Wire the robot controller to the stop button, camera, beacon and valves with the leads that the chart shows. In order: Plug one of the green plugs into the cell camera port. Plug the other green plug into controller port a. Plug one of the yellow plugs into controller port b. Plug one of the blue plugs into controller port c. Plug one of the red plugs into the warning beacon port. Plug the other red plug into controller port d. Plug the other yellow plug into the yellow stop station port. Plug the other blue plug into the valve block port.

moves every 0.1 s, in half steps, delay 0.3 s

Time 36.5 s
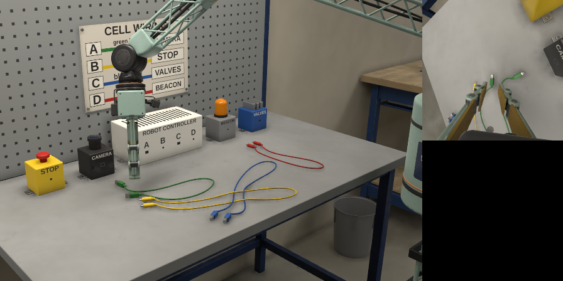C520 R442660618505595468484532593036e533511638

R500506498500498500500
R500502500500498500500
hold
R500502500
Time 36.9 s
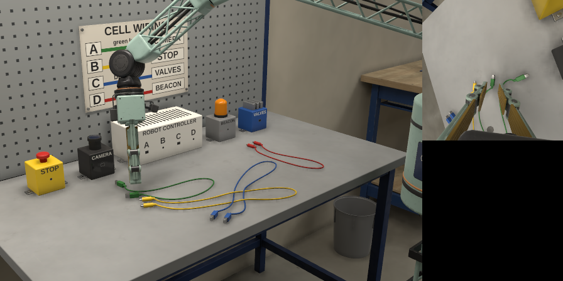C520 R442663617507594467480534592036e532515639

hold
hold
hold
R501512496500500500481
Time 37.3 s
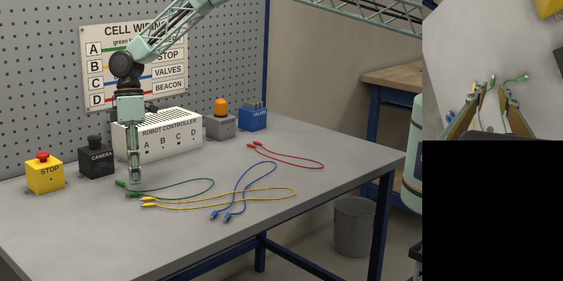C520 R442664617507594467479534592036e532515638

R503526493
R503532491
R503528493
R501522496
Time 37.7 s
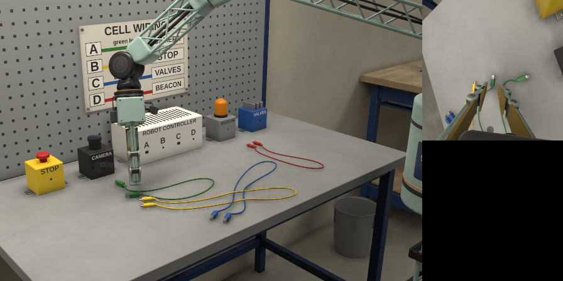C520 R442665616507594467479534592029e532516638

R500516500
R499508506
R498506511
R496506515
